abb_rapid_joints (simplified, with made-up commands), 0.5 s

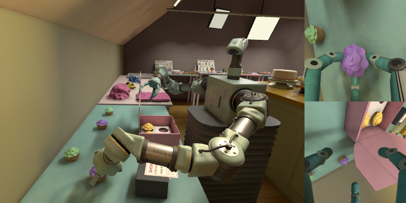R joints 50 61 -21 126 -114 92 145, 462 -219 191, 44 63 -64, 25 60 76, 100, tips 0 -58 146, 50 29 147, -50 29 147. L joints 73 46 -63 63 121 -82 40, 671 311 46, 37 -49 -79, -93 -19 -31, 49, tips 0 31 147, 29 -17 147, -29 -17 147. Torso joints 247. Base. Camera 546 815 480, -10 -95 -30, -99 9 4
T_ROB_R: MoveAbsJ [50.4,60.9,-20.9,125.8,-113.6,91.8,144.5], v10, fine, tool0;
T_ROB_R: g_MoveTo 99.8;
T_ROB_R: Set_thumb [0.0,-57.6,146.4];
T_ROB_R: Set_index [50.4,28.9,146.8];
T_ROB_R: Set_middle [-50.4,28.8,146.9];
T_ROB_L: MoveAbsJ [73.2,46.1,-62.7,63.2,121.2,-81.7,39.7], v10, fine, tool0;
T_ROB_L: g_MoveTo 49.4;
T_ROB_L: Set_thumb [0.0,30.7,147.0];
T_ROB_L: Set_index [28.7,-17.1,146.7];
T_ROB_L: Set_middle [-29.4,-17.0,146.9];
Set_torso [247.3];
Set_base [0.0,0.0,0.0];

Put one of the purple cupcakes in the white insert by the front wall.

T_ROB_R: MoveAbsJ [50.3,60.9,-20.8,125.9,-113.6,91.8,144.6], v10, fine, tool0;
T_ROB_R: g_MoveTo 100.4;
T_ROB_R: Set_thumb [0.0,-57.8,146.4];
T_ROB_R: Set_index [50.9,29.0,146.5];
T_ROB_R: Set_middle [-50.7,29.0,146.9];
T_ROB_L: MoveAbsJ [77.8,48.3,-63.1,67.6,124.7,-87.3,45.2], v100, fine, tool0;
T_ROB_L: g_MoveTo 33.6;
T_ROB_L: Set_thumb [0.0,24.6,145.0];
T_ROB_L: Set_index [20.7,-12.1,143.7];
T_ROB_L: Set_middle [-19.9,-11.8,143.4];
